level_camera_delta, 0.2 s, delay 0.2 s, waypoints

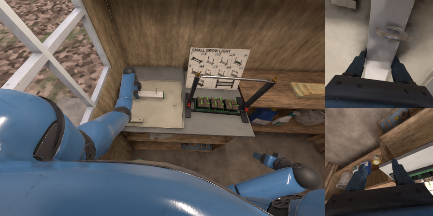R 516 672 100, 18 91 38, -90 0 44, 60. L -189 768 587, 9 100 0, 5 0 100, 61. Base. Camera 792, 0 86 51, 100 0 0

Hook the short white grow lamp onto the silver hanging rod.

R500500500 L500499500500499500485 B500500499
